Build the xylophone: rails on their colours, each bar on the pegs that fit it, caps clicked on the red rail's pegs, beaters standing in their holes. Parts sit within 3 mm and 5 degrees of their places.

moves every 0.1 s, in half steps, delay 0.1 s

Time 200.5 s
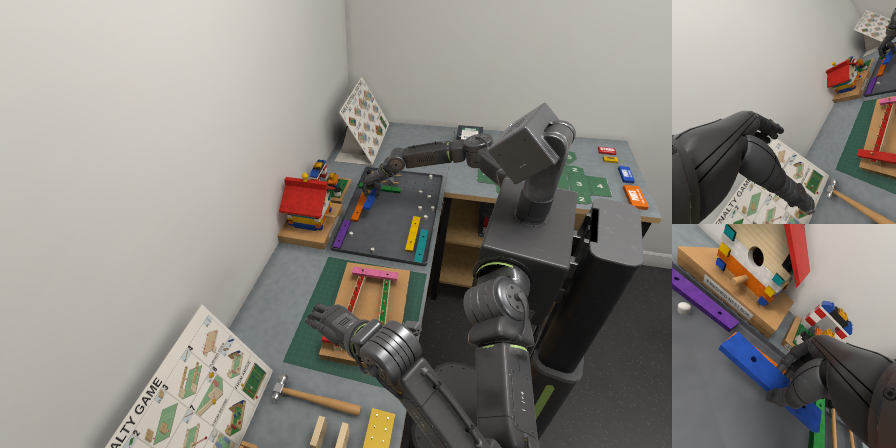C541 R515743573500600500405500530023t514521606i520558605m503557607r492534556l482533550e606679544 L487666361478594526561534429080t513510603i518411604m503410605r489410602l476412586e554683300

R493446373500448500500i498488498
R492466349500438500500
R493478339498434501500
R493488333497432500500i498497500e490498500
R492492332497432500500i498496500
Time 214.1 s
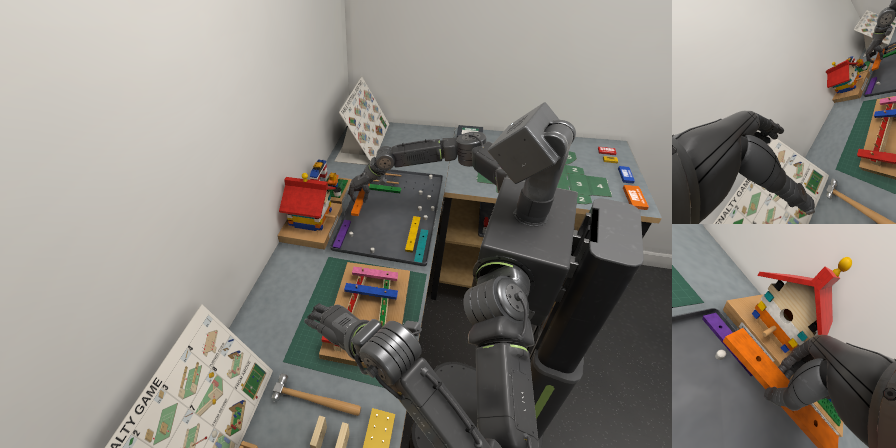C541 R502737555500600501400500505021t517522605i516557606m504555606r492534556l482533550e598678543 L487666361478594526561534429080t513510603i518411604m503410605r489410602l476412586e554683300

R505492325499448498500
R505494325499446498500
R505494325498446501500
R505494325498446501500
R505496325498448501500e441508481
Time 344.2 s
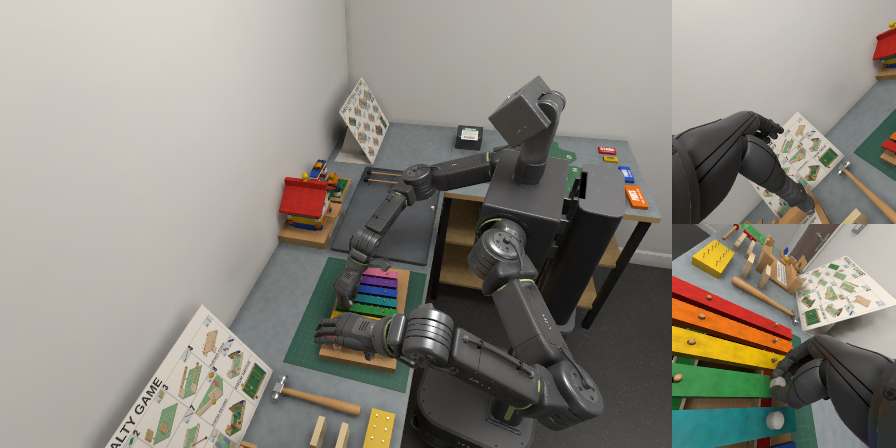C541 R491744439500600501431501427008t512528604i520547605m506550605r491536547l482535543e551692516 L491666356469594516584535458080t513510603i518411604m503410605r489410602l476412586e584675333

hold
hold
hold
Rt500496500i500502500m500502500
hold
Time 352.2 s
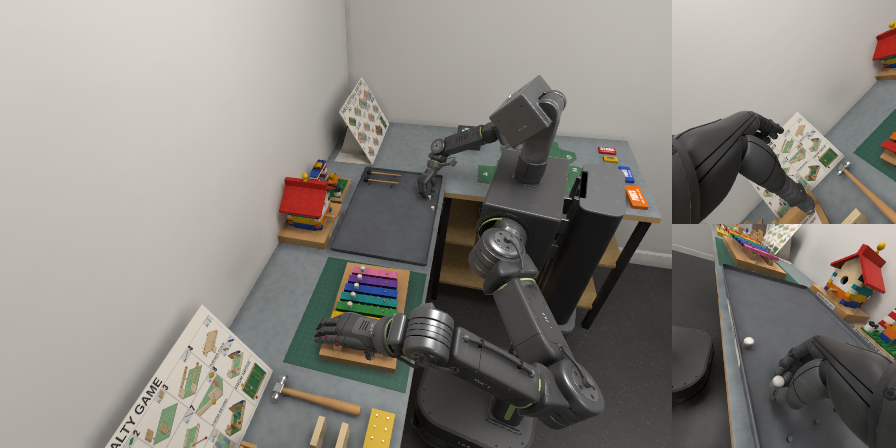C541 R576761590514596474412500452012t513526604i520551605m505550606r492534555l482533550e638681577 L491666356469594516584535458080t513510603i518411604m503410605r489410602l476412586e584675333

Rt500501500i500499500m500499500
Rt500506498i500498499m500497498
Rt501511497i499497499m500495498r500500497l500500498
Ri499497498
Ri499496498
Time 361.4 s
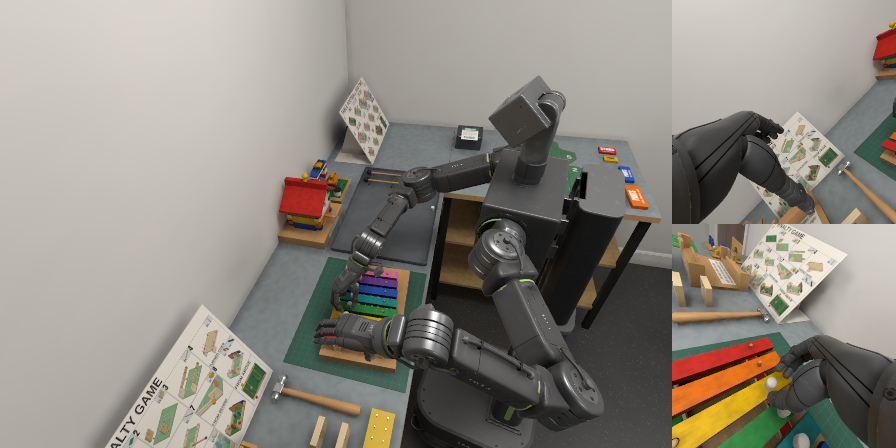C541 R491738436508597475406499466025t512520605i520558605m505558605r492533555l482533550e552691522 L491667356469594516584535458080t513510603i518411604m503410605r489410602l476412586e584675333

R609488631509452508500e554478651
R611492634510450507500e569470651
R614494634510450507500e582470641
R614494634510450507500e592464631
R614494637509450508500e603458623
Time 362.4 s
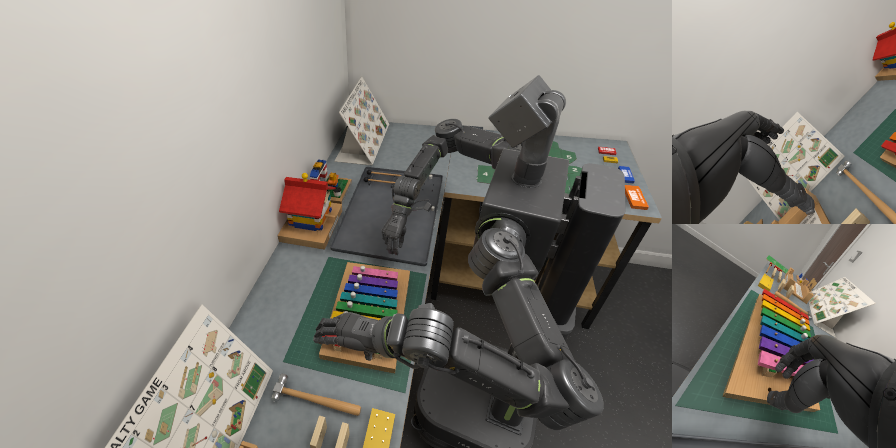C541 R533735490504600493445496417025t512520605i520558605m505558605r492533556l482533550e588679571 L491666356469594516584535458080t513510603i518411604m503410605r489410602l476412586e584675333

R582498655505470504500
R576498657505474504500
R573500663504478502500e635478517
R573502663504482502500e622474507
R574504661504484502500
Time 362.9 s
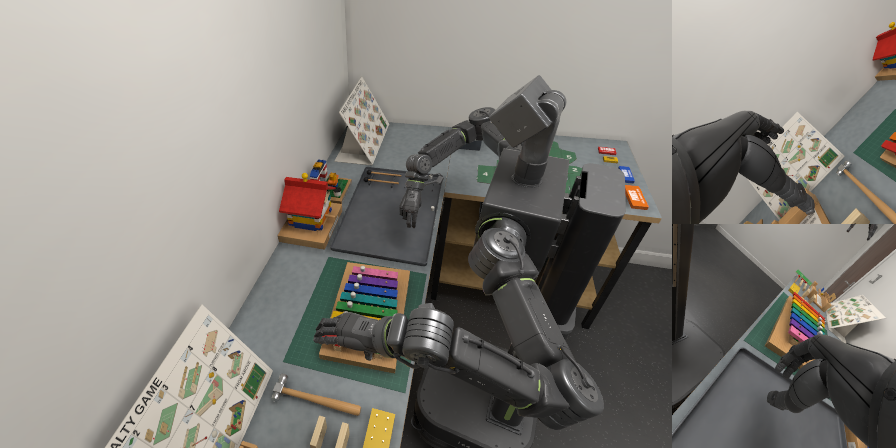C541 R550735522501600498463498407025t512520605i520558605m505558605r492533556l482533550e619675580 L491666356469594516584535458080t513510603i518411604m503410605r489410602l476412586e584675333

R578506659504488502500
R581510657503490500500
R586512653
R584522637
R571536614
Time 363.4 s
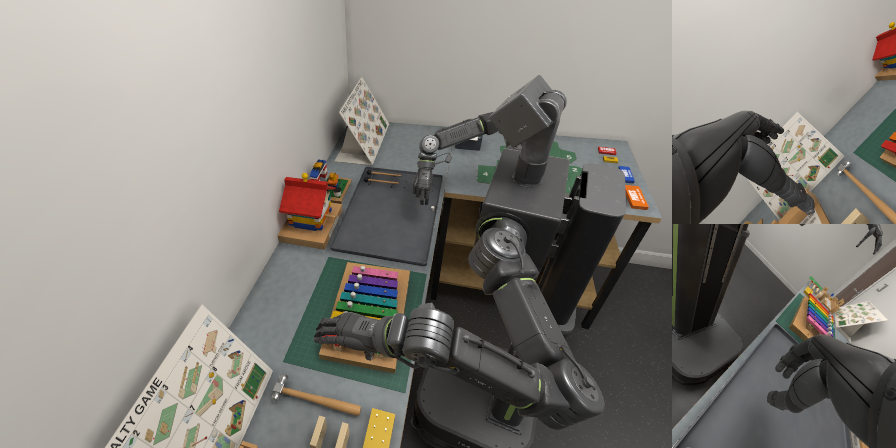C541 R566736554500600499471499404025t512520605i520558605m505558605r492533556l482533550e640671578 L491666356469594516584535458080t513510603i518411604m503410605r489410602l476412586e584675333

R553556582502498499500
R532572551
R517578527
R508572511
R505556504
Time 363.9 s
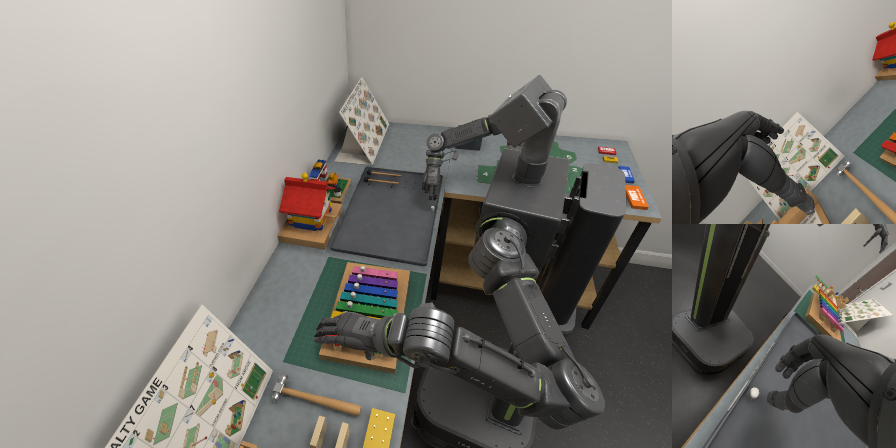C541 R576749571500600499472499404025t512520605i520558605m505558605r492533556l482533550e642673578 L491666356469594516584535458080t513510603i518411604m503410605r489410602l476412586e584675333

R503532500
R503514500501500502500
hold
R502500499
hold
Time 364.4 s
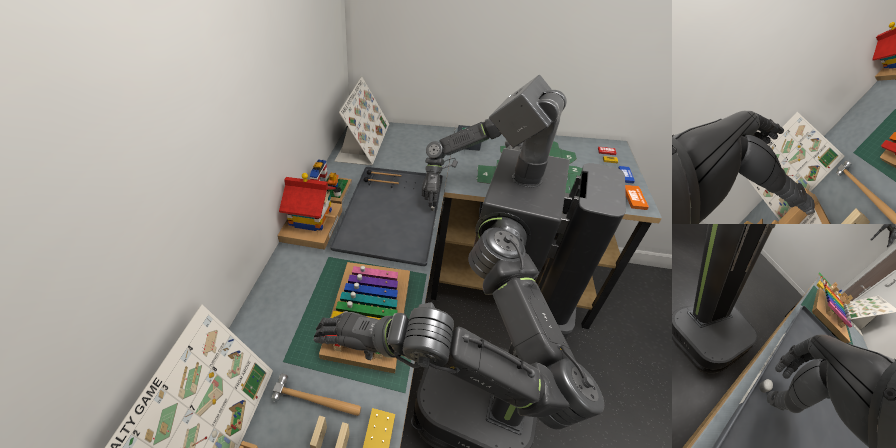C541 R576755571500600500473500404025t512520605i520558605m505558605r492533556l482533550e641675578 L491666356469594516584535458080t513510603i518411604m503410605r489410602l476412586e584675333

hold
hold
hold
R499498498
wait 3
R504514499
R506528498
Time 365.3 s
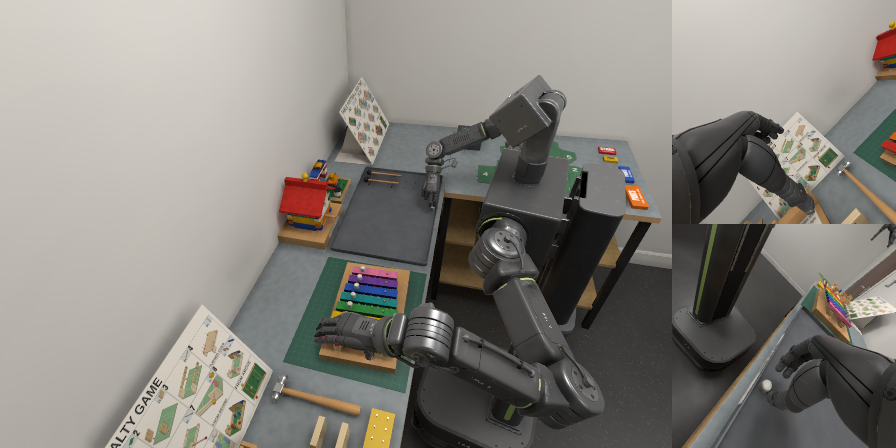C541 R576755571500600500473500404025t512520605i520558605m505558605r492533556l482533550e641675578 L491666356469594516584535458080t513510603i518411604m503410605r489410602l476412586e584675333

R506536498
R504536499
R504524499
hold
R502504499
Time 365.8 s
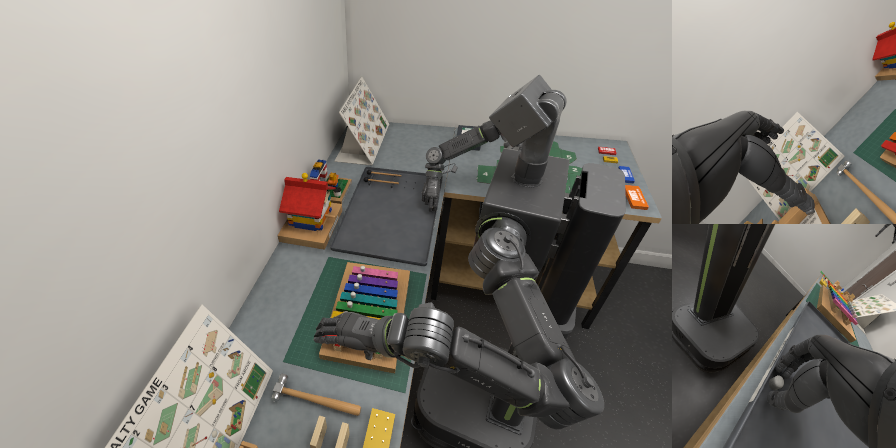C541 R577761571500600500473500404025t512520605i520558605m505558605r492533556l482533550e639677578 L491666356469594516584535458080t513510603i518411604m503410605r489410602l476412586e584675333

hold
hold
hold
Rt500506500i500495500m500495500
hold
Rt500506500i500495500m500495500
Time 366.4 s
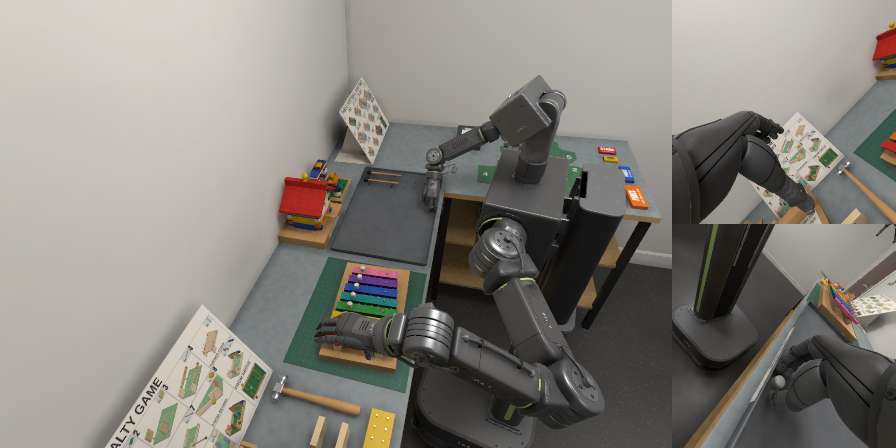C541 R577761571500600500473500404018t512524605i520555605m505555605r492533556l482533550e639677578 L491666356469594516584535458080t513510603i518411604m503410605r489410602l476412586e584675333

Rt500506500i500494500m500494500
Rt500506500i500495500m500495500
Rt500506500i500494500m500494500
Rt500503499i499498499m500498499
Rt501508497i499497499m500497498r500501499l500500499
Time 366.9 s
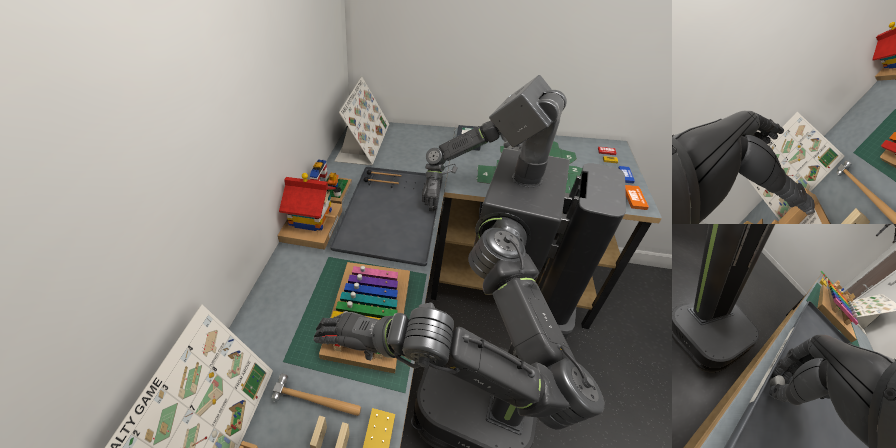C541 R577761571500600500473500404010t512527606i521550606m505550606r492533556l482533550e639677578 L491666356469594516584535458080t513510603i518411604m503410605r489410602l476412586e584675333

Rt501512495i499496498m500495497r500500497l500500498
Rt501512496
Ri499495498l501500498
Rr500500498l501500498
Rr500500498
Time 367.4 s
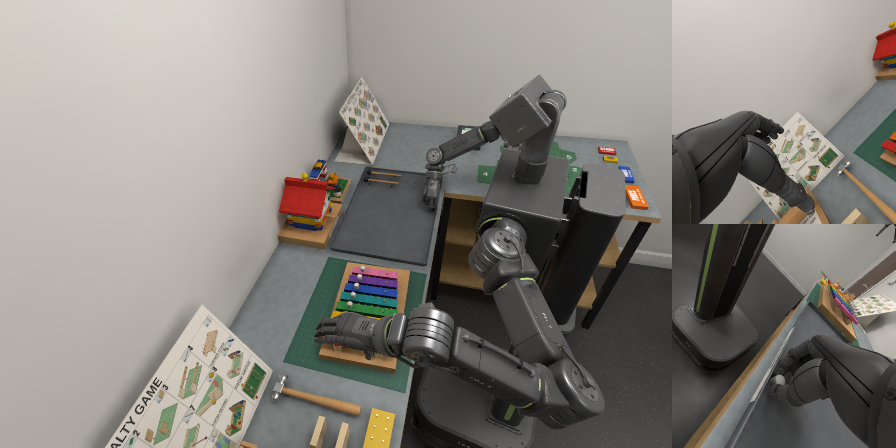C541 R577761571500600500473500404009t513529605i520550605m506551606r492533552l483533547e639677578 L491666356469594516584535458080t513510603i518411604m503410605r489410602l476412586e584675333

hold
Rr500500498l500500498
hold
R502496499
R502478499m499494498r500501498l500501498
R500458500
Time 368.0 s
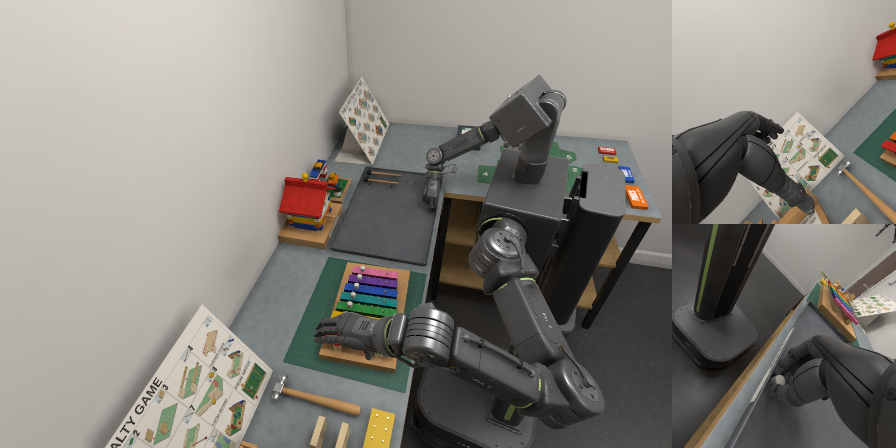C541 R577761571500600500473500404009t513529605i520550605m506551606r492533550l482533545e639677578 L491666356469594516584535458080t513510603i518411604m503410605r489410602l476412586e584675333

R500432500
R502414499
R506404488r499501499l500501499
R509404476
R517420453
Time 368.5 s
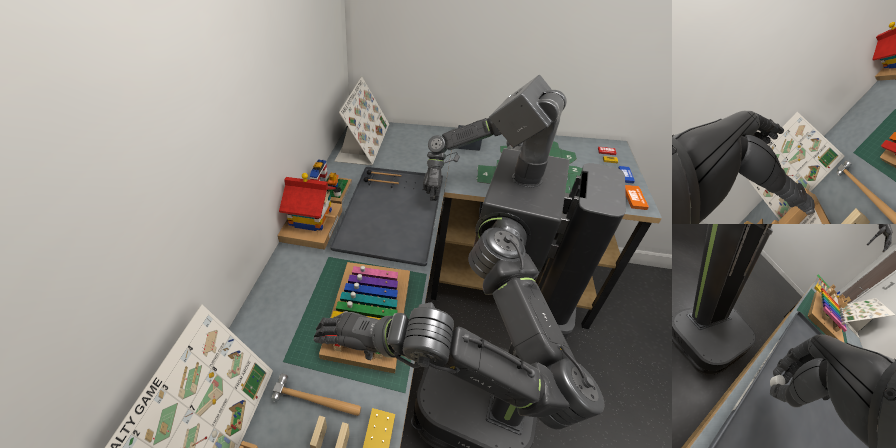C541 R577746570500600500472500404008t513529605i520550605m505550606r492535548l482534543e645672577 L491666356469594516584535458080t513510603i518411604m503410605r489410602l476412586e584675333

R523440433
R522462432
R519480441
R513494463
hold
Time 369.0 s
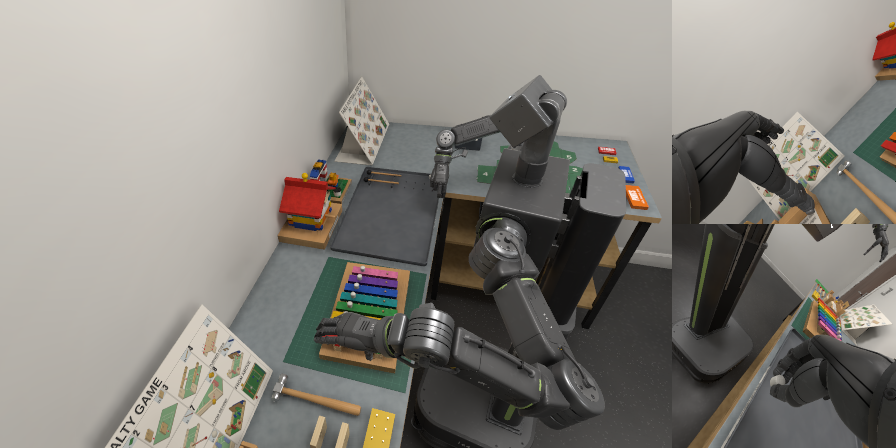C541 R581736557500600500473500404008t513529605i520550605m505550606r491535547l482535543e654668574 L491666356469594516584535458080t513510603i518411604m503410605r489410602l476412586e584675333

R502500493
hold
hold
hold
B499504500
B497516500
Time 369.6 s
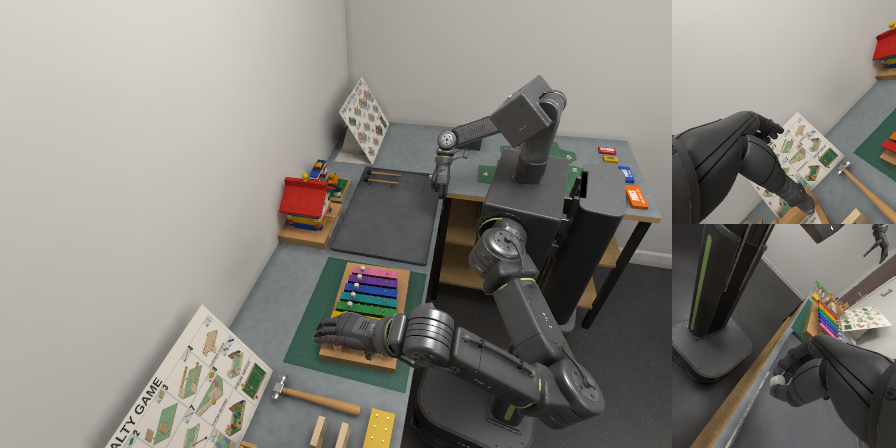C541 R581736556500600500473500404008t513529605i520550605m505550606r491535547l482535543e654668573 L491666356469594515584535458080t513510603i518411604m503410605r489410602l476412586e584675332

B493531501
B490542501
B489548501
B490547501
B491539501
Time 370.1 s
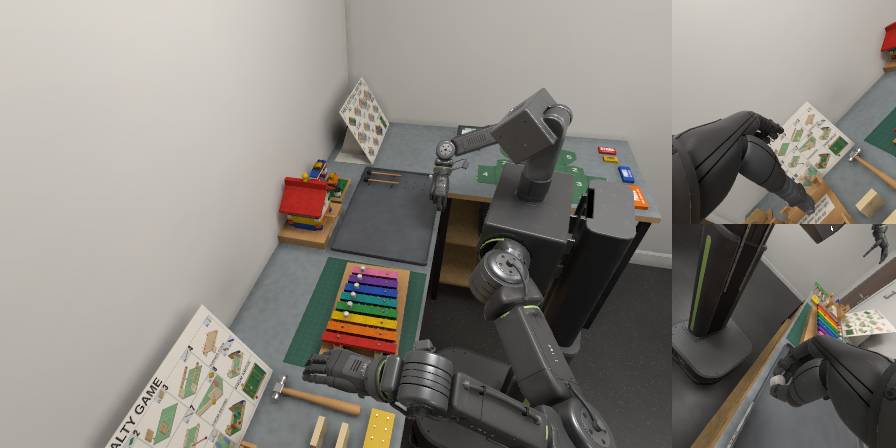C541 R575735533500600500473500404008t513529605i520550605m505550606r491535547l482535543e648668552 L486667332469594516584535458080t513510603i518411604m503410605r489410602l476412586e579675311

B494525501
B498510500
hold
hold
R500500500
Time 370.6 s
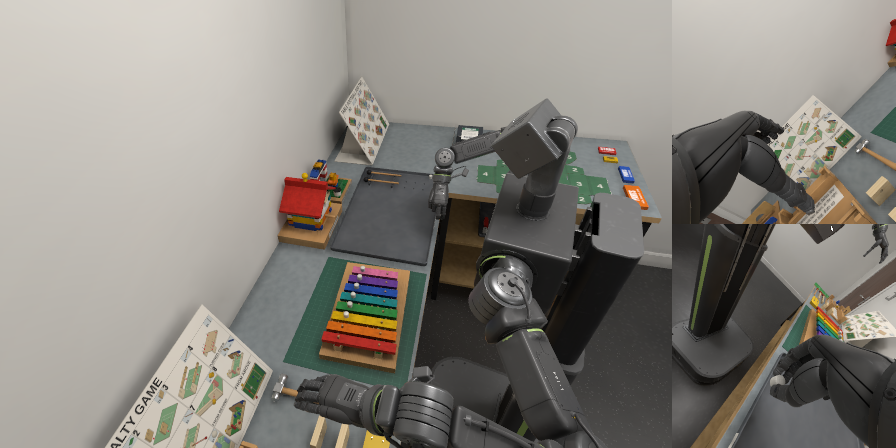C541 R574736528500600500473500404008t513529605i520550605m505550606r491535547l482535543e646668545 L485666328469594515584535458080t513510603i518411604m503410605r489410602l476412586e578675304

hold
hold
Rt500510497r500501499
hold
hold
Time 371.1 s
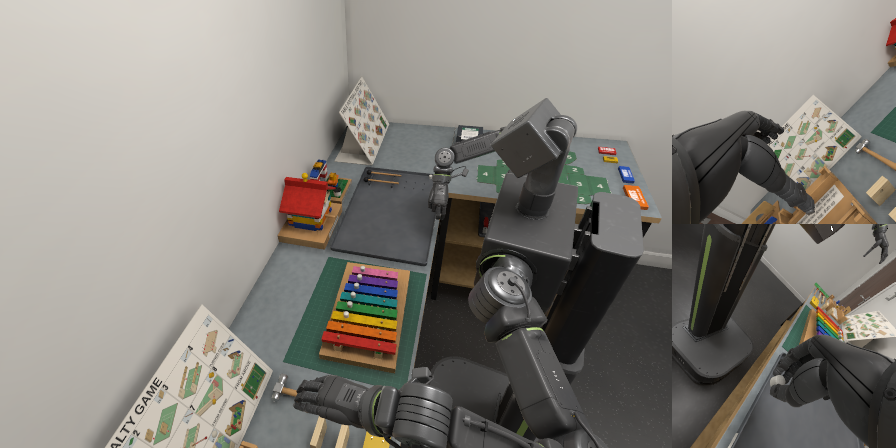C541 R574736528500600500473500404008t512529605i520550605m505550606r491536547l482535543e646668545 L485666327469594516584535458080t513510603i518411604m503410605r489410602l476412586e578675304

hold
hold
R500496497
R493484490500502500500
R482474479500504500500
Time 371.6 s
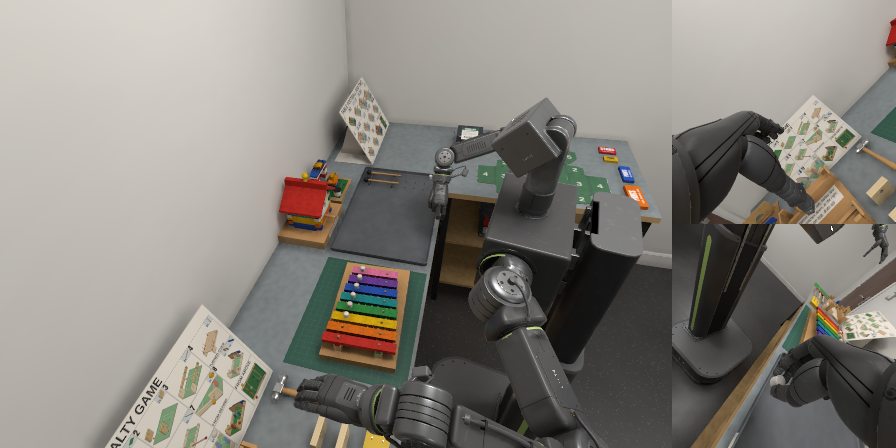C541 R574735527500600500473500404008t512529605i520550605m505550606r492536547l482535543e646668545 L485666327469594515584535458080t513510603i518411604m503410605r489410602l476412586e578675304

R454476447500510500500
R427484414500518500500
R406494388500522500500
R395496376498526501500
R392498369498526501500
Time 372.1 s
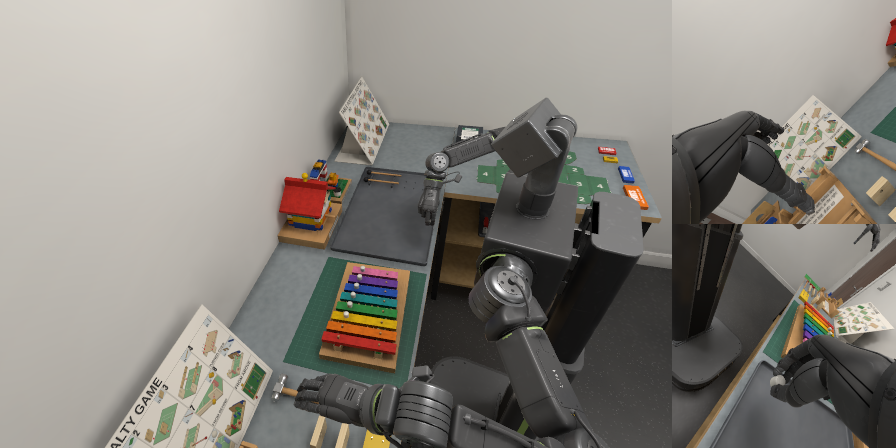C541 R561732513501600501463501407008t512529605i520550605m505550606r492536547l482535543e639670548 L485666327469594515584535458080t513510603i518411604m503410605r489410602l476412586e578675304

R390496367500526503500e365534515
R390496367500526503500e349530504
R392498366500528503500
R391500364498528504500
R391502364498528504500
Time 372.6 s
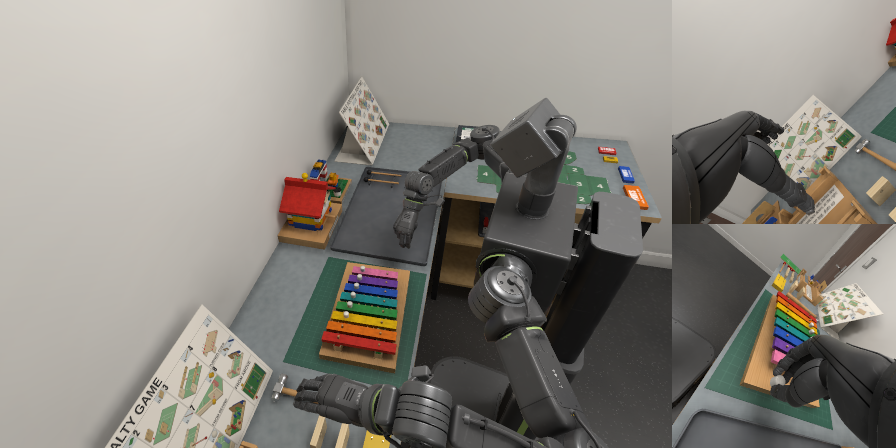C541 R535732484501600501445501417008t512529605i520550605m505550606r492536547l482535543e603679550 L484666327469594515584535458080t513510603i518411604m503410605r489410602l476412586e578675304

R391504364498526504500
R394506365500528503500
R394508365500528503500
R395508364500528503500e360530394
R395508364500528503500e371524381
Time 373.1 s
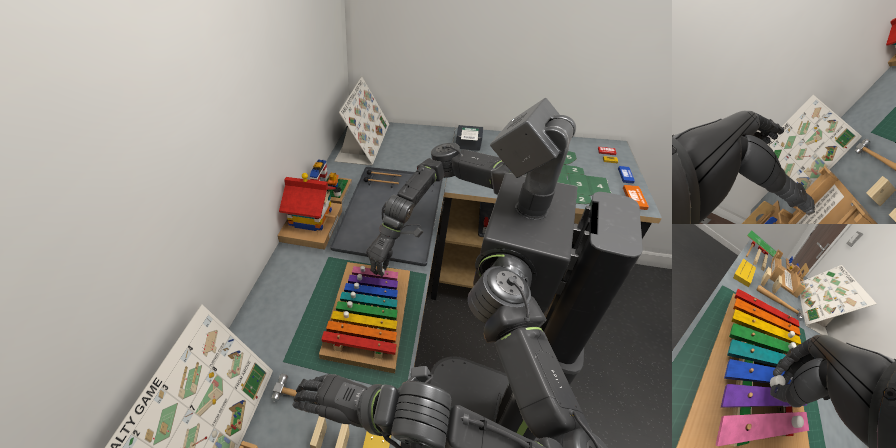C541 R512733456501600500430501429008t512529605i520550605m505550606r492536547l482535543e571687534 L484666327469594515584534458080t513510603i518411604m503410605r489410602l476412586e578675304

R395510364500528503500e384524369
R398510367500528503500e398520361
R401512372500526503500e414514359
R418514391500522503500
R435518414500518503500
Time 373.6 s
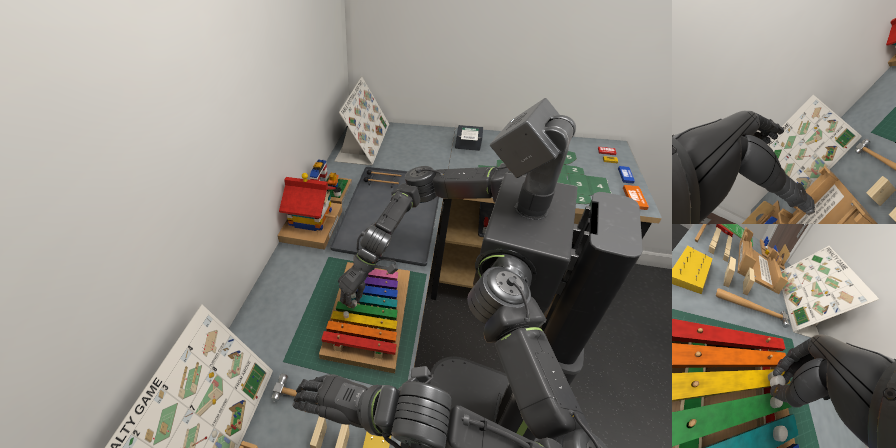C541 R491736429501600500418501443008t512529605i520550605m505550606r492536547l482535543e549690506 L484666327469594515584535458080t513510603i518411604m503410605r489410602l476412586e578675304

R460524445
R479530471
R492524489
R498514497500502503500
Rm500494497
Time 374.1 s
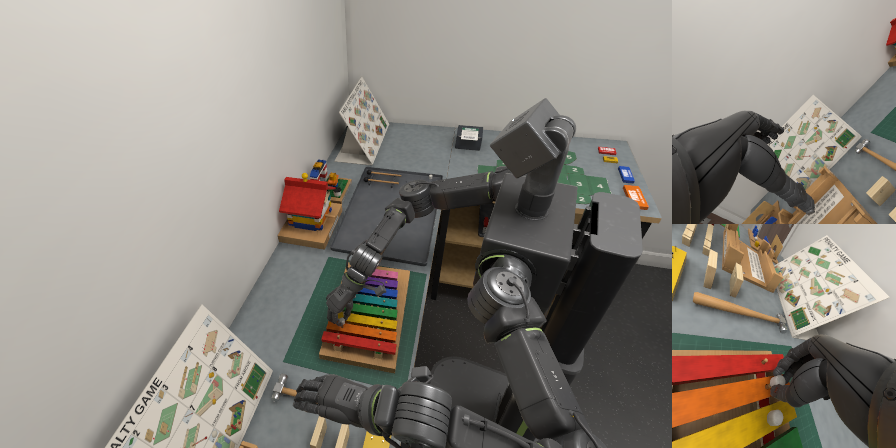C541 R485741422501600500415500447008t512529605i520550605m505550606r492536547l482535543e547692497 L484666327469594515584535458080t513510603i518411604m503410605r489410602l476412586e578675304

hold
hold
hold
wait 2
R505498504
hold
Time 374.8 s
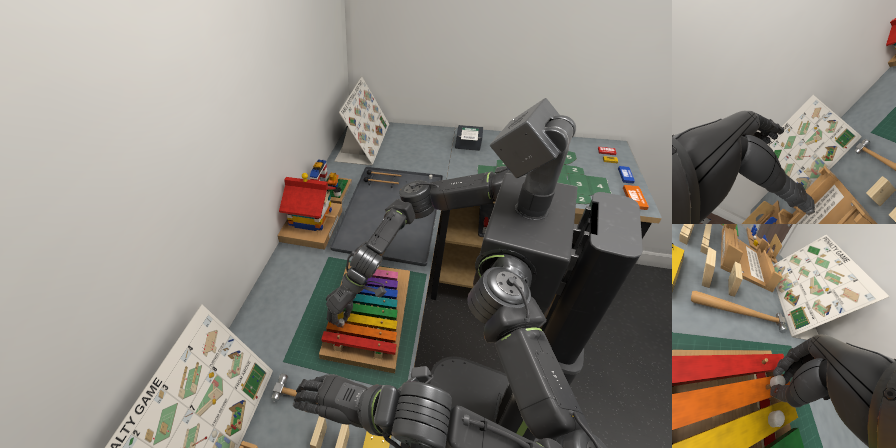C541 R485741422500600500415500448008t512529605i520550605m505550605r492536547l482535543e547693497 L484666327469594516584535458080t513510603i518411604m503410605r489410602l476412586e578675304

hold
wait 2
R503500500
R502504499501500502500
R503508498
R503510498
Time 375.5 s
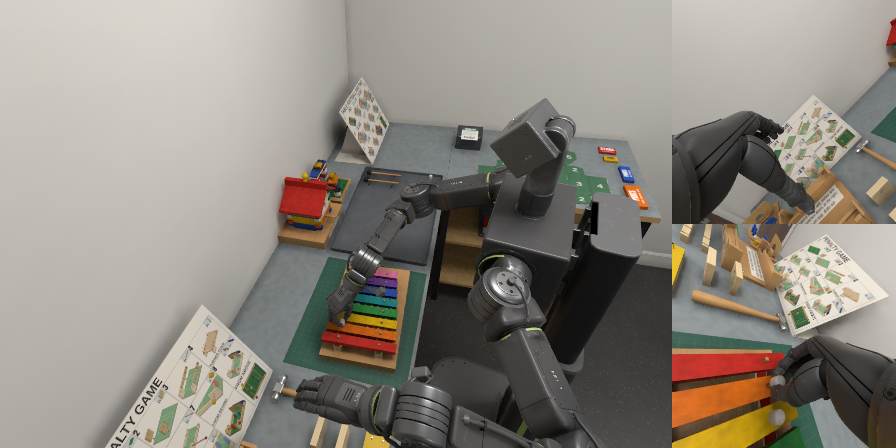C541 R485742422500600500415500448008t512529605i520550605m505550605r492536547l482535543e547693497 L484666327469594516584535458080t513510603i518411604m503410605r489410602l476412586e578675304

R503510500
R503510500
R503510500
R503510500
hold
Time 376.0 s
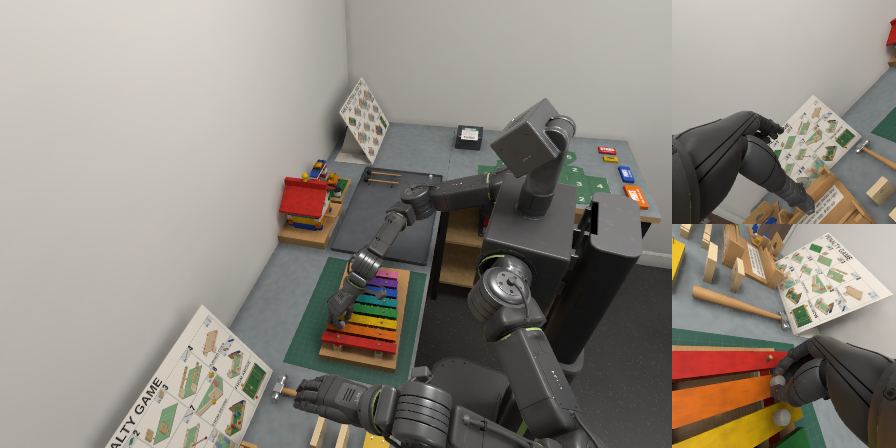C541 R485744422499600500415500448008t512528605i520550605m505550605r492536547l482535543e547694497 L484666327469594516584535458080t513510603i518411604m503410605r489410602l476412586e578675304

hold
hold
hold
Rt500496500i500502500m500502500
Rt500497500i499502500m501502500
Rt501498499
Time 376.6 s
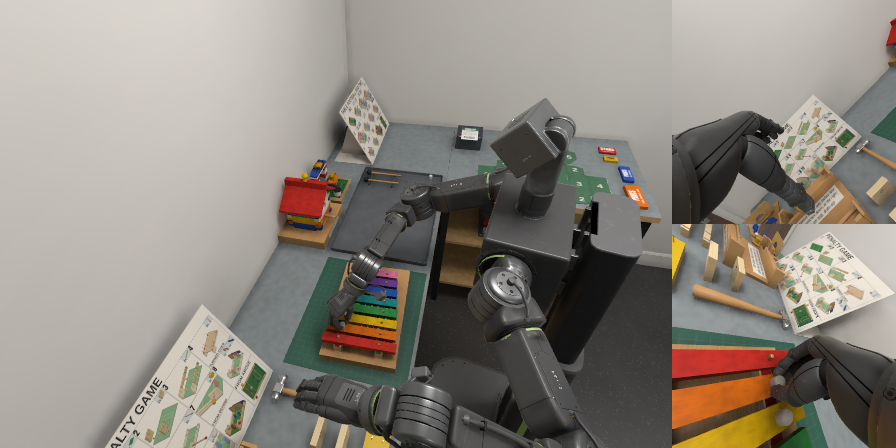C541 R485745422499600500415500448009t512528605i520550605m505550605r492536547l482535543e547695496 L484666327469594516584535458080t513510603i518411604m503410605r489410602l476412586e578675304

Rt501497500i500502500m501502500
Rt500496500m500502500
Rt498494500i501502500
Rt498496500i499502500m499502500
Rt499498500i499502500m499502500
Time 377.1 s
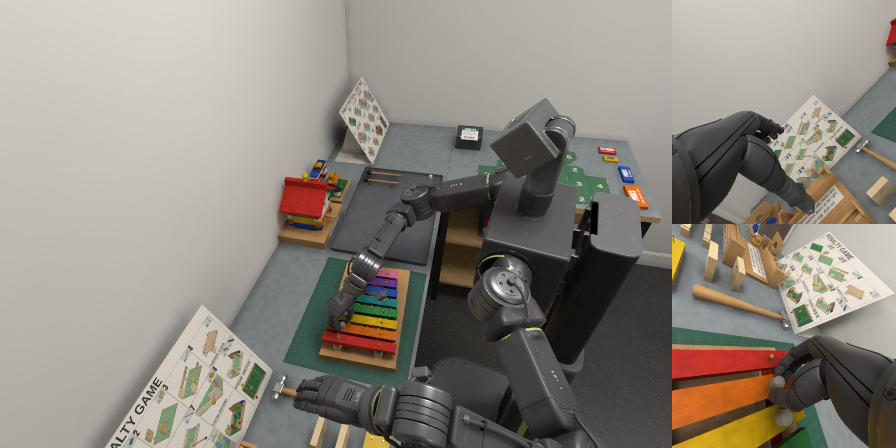C541 R485745421499600500415500448018t512522604i520553605m506553605r492536547l482535543e547695496 L484666327469594516584535458080t513510603i518411604m503410605r489410602l476412586e578675304

Ri499503500m499502500
Rt500501500i499503500m499502500
Ri499503500m499503500
hold
hold
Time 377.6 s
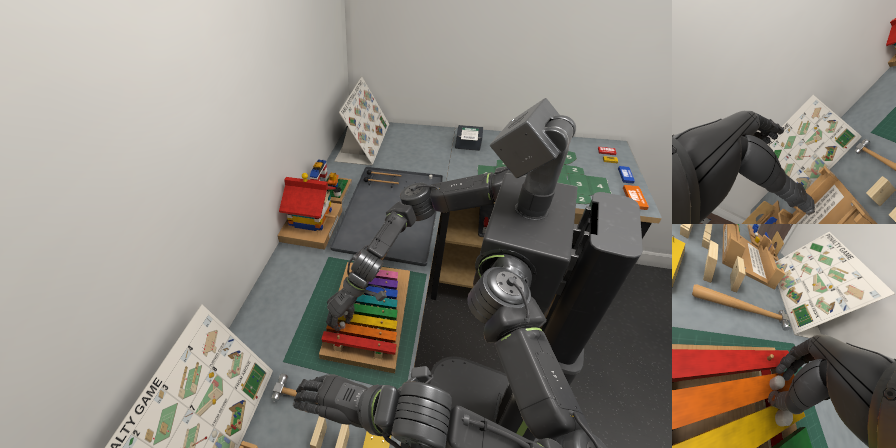C541 R485745422499600500415500448023t511521604i518557605m504557605r492536547l482535543e547695496 L484666327469594516584535458080t513510603i518411604m503410605r489410602l476412586e578675304

hold
R503480500
R503460500
R503448500
R503450500
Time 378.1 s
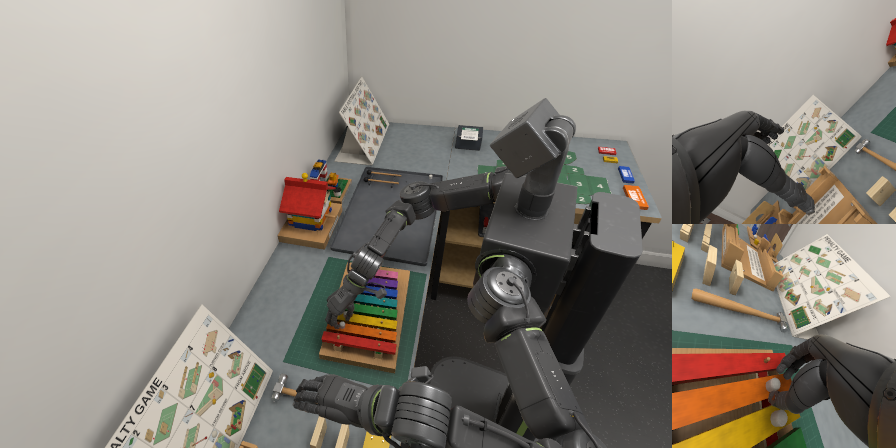C541 R485741421499600500415500448024t511521604i518558605m504558605r492536547l482535543e547694497 L484666327469594516584535458080t513510603i518411604m503410605r489410602l476412586e578675304

R501464502
hold
hold
hold
hold
R503498500t500499500i499501501m500499500
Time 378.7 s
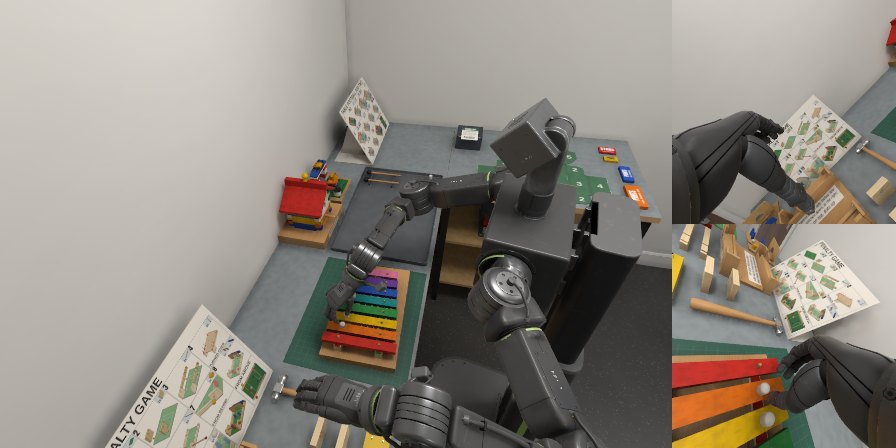C541 R485736422499600500415500448024t511521604i518558605m504558605r492536547l482535543e546691497 L484666327469594516584535458080t513510603i518411604m503410605r489410602l476412586e578675304

Rt500493501i499509502m500492495r500500501
Rt501484502i497520502m500482481r500500502l500500501
Rt501474500i496524499m501481468r500499503l501498502
Rt502478499i496522497m502488467r500499505l500499503
Rt501482497m501497478l500499506
Rm500498490l500499505
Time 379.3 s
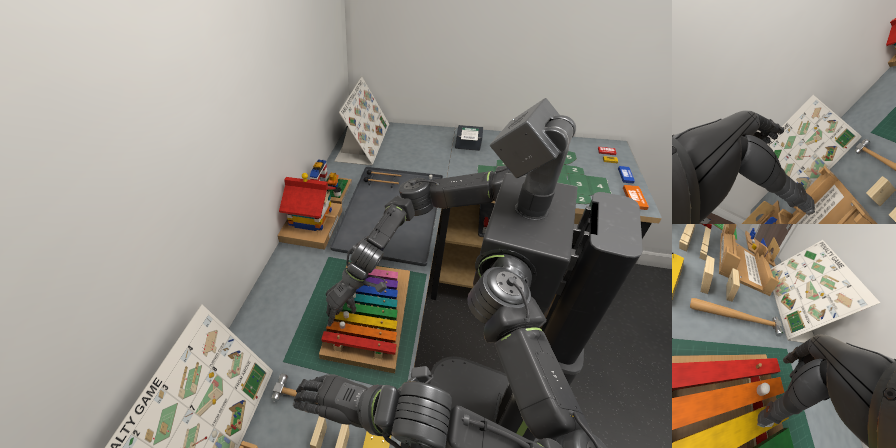C541 R485736421499600500415500448054t513494605i513584605m505537568r492535552l482533546e546691497 L484666327469594516584535458080t513510603i518411604m503410605r489410602l476412586e578675304

Rm500499494r500500502
Rr500500502
R507492510t500507501i499494501r500499503l500500501
R512482523500498500500t500512501i499488500
R523478555t500513501i500488500e516484555
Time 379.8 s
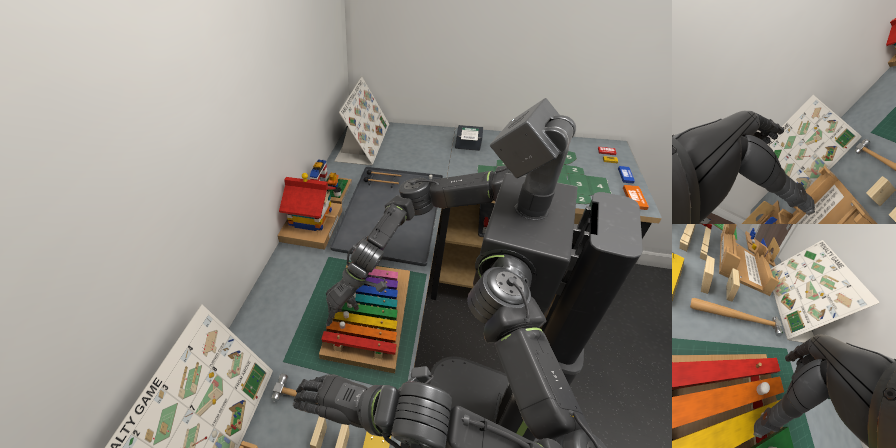C541 R485735422499600500415500448054t513493604i513583606m505537563r492534555l482532550e546691498 L484666327469594516584535458080t513510603i518411604m503410605r489410602l476412586e578675304

R538482593497496500500t500512500e536486593
R553490627496494498500t500512500i500493499
R563494650496492498500t500513500i500489500
R567494659496492498500t500512500i500487500
R569494662494492499500t500507500i500492500
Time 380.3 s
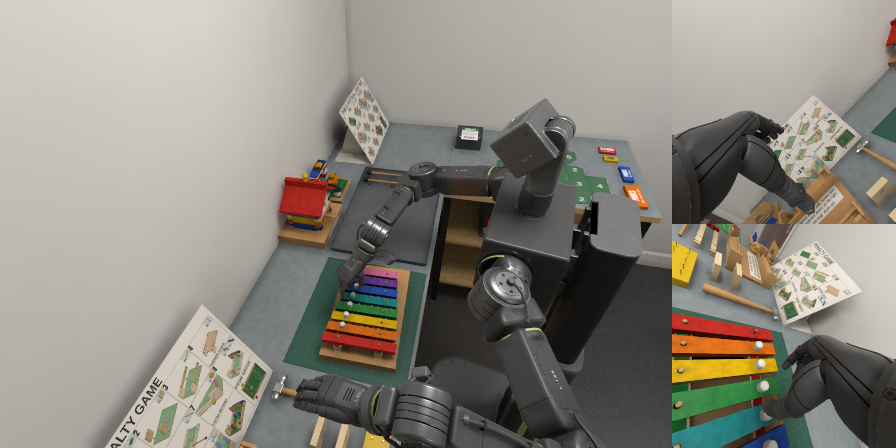C541 R495732448499600498417498444024t513514605i513564605m505536563r492534556l482533550e559689523 L484666327469594516584535458080t513510603i518411604m503410605r489410602l476412586e578675304

R572496660496494498500t501509499i501490499m500500499r500500499l501500499e622480616
R575498661496494498500t500498500i500499500m500501500r500501500l501500500e630476603
R579498658496494498500t500502500i500498500m500501500r500501500e639472592
R583498657t500512497i501488497m500500499r500500499l500500499e643472577
R588500654t500501500i500499500m500499500r500499500l500500501e648470563
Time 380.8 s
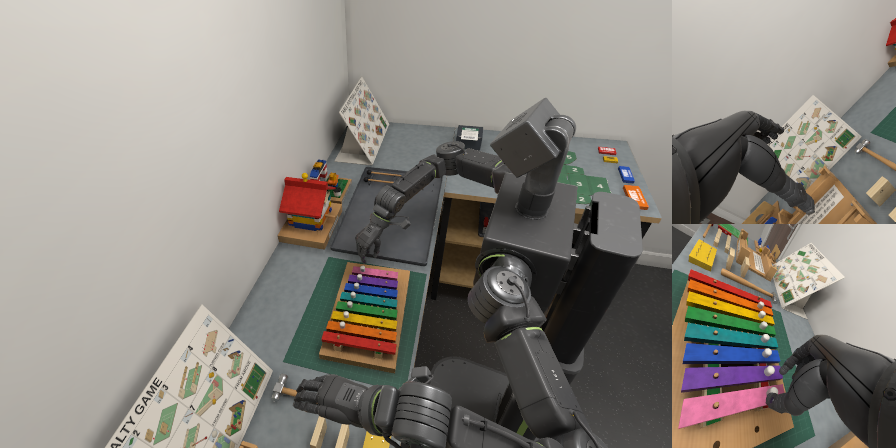C541 R509732477500600495419497441017t513518604i513559605m505537562r492534555l483533550e581685541 L484666327469594516584535458080t513510603i518411604m503410605r489410602l476412586e578675304

R593500650499498498500t501508498i501492498l500501500
R597502647t500495502i499507502m500500501r500500501l500500501
R602502646t500497501i499505501
R603502645
R605502644502502499500
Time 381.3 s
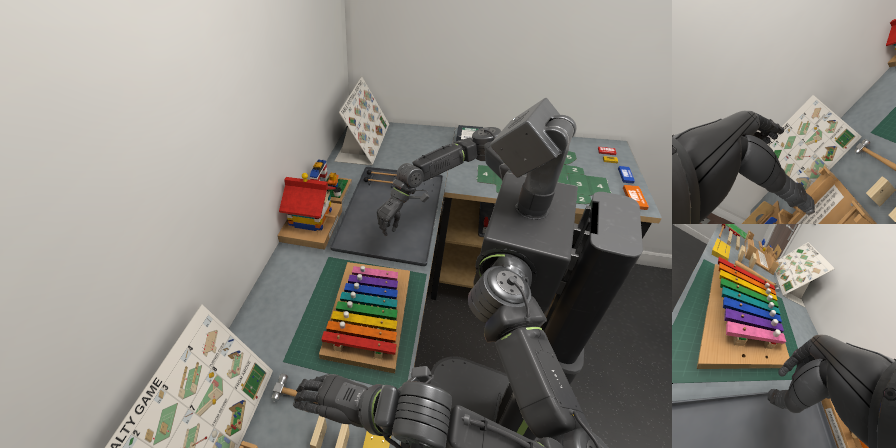C541 R529732508500600494420497440012t513521604i513557605m505536562r492534556l482533550e612679551 L484666327469594516584535458080t513510603i518411604m503410605r489410602l476412586e578675304

R604504642504506499500
R602504643507510500500
R597504647512516499500
R591506649514520499500
R585506651518526501500
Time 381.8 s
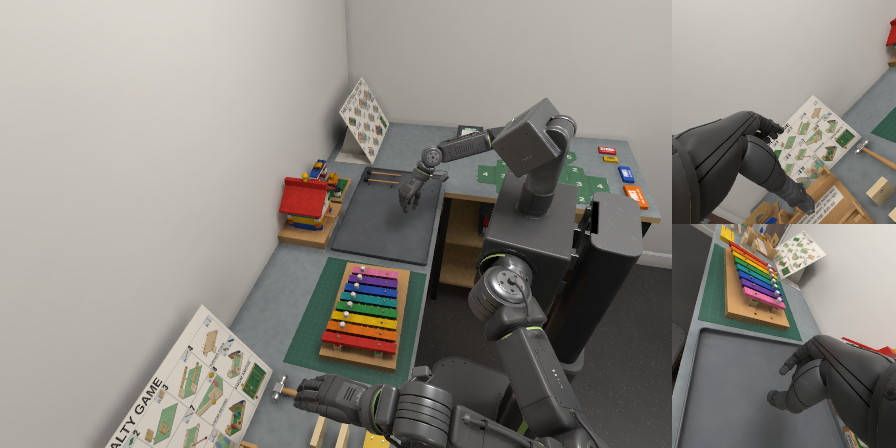C541 R551733541500600500415499447014t513521604i513558605m505537562r492534556l482533550e640670548 L485666327469594516584535458080t513510603i518411604m503410605r489410602l476412586e578675304

R581508654521530502500
R575508656527536503500
R569508658530540503500
R561508658532544504500
R558510661535548504500
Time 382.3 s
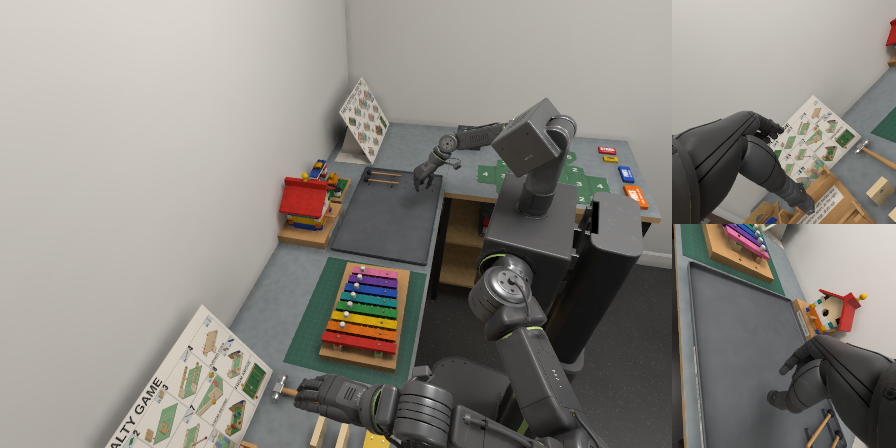C541 R566735574499599517405505470014t513521604i513558605m505537562r492534556l482533550e650665544 L485666327469594516584535458080t513510603i518411604m503410605r489410602l476412586e578675304

R555510660535550504500
R554510661536552506500
R554512661538550504500
R552512660538550504500
R547520646534546502500
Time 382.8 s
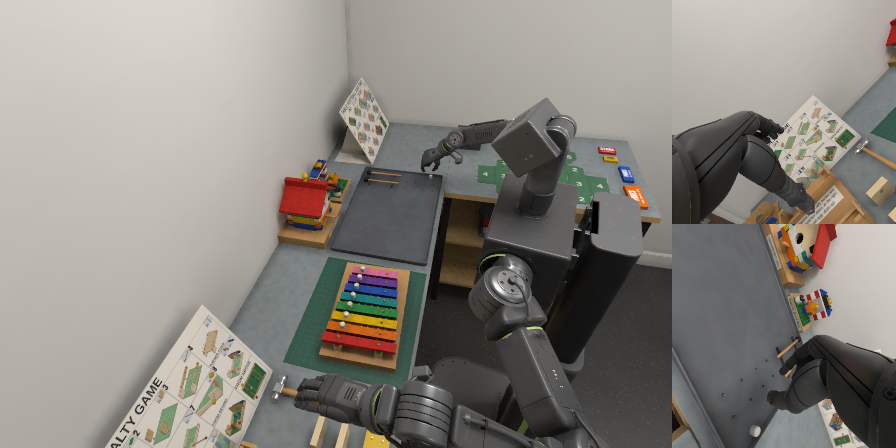C541 R577737605506592538400505504014t513521604i513558605m505537562r492534556l482533550e649665544 L485666327469594516584535458080t513510603i518411604m503410605r489410602l476412586e578675304

R540534622528540504500
R527552587521528502500
R516570553514518502500
R509576526
R504574512e461532508
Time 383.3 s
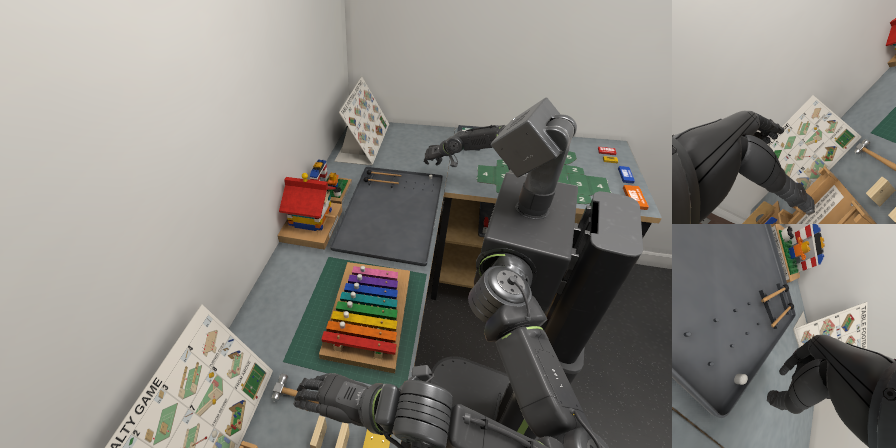C541 R584746626514586549404501527014t513521604i513558605m505537562r492534556l482533550e641672547 L485666327469594515584535458080t513510603i518411604m503410605r489410602l476412586e578675304

R501558504
hold
R500514500
hold
hold
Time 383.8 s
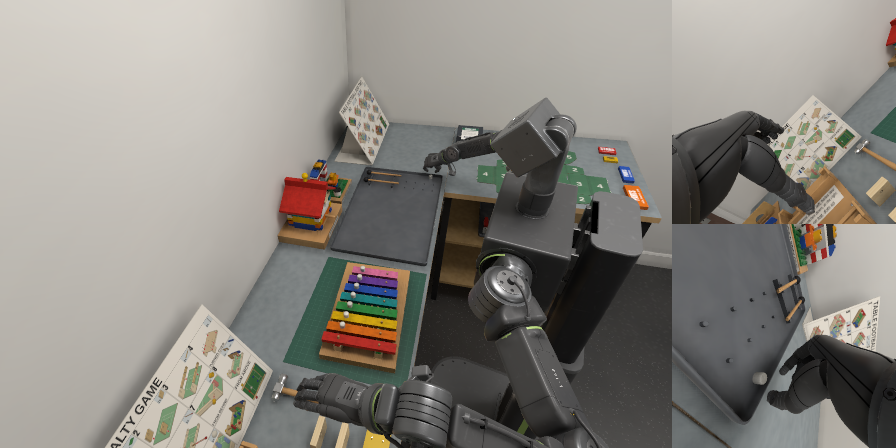C541 R584755627515585550404500528014t513521604i513558605m505537562r492534556l482533550e636677548 L485666327469594515584535458080t513510603i518411604m503410605r489410602l476412586e578675304

hold
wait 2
R500498497
R498498497
hold
hold
